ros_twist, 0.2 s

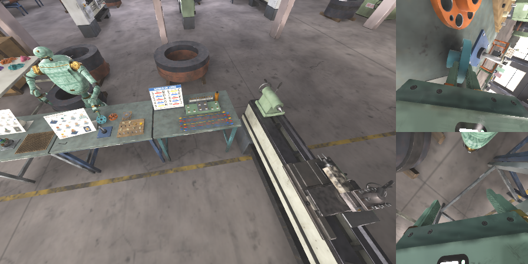R 200 -413 889, 0 0 -100, 50 86 0, 110. L 668 451 932, 73 27 -63, 59 22 78, 18. Base. Camera 2043 1547 2230, -56 8 -82, 17 98 -2

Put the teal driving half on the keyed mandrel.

right_twist: {linear: {x: 0.000, y: 0.000, z: 0.000}, angular: {x: 0.00, y: 0.00, z: 0.00}}
right_gripper: {position: 0.110}
left_twist: {linear: {x: -0.015, y: -0.001, z: -0.011}, angular: {x: 0.05, y: -0.17, z: 0.01}}
left_gripper: {position: 0.000}
cmd_vel: {linear: {x: 0.000, y: 0.000}, angular: {z: 0.00}}
